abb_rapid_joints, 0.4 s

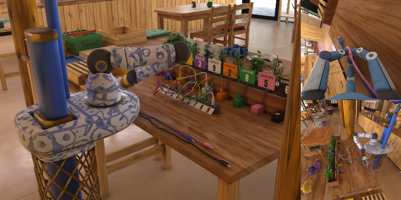R joints 25 86 56 132 1 -18 79, 302 370 844, -2 84 -55, 0 -55 -84, 7, tips 0 -15 145, 9 4 145, -9 4 145. Torso joints 577. Base. Camera -515 -1207 1505, 52 77 -38, 82 -57 -4
MoveAbsJ [24.7,85.5,56.0,132.4,1.1,-18.3,78.9], vmax, fine, tool0;
g_MoveTo 6.8;
Set_thumb [0.0,-14.9,145.2];
Set_index [8.7,3.9,145.4];
Set_middle [-8.9,3.9,145.1];
Set_torso [576.8];
Set_base [0.0,0.0,0.0];

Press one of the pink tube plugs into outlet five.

MoveAbsJ [19.4,74.6,57.4,134.3,9.8,-19.1,82.3], vmax, fine, tool0;
g_MoveTo 38.3;
Set_thumb [0.0,15.7,123.7];
Set_index [-28.9,-15.8,106.9];
Set_middle [28.7,-15.8,107.5];
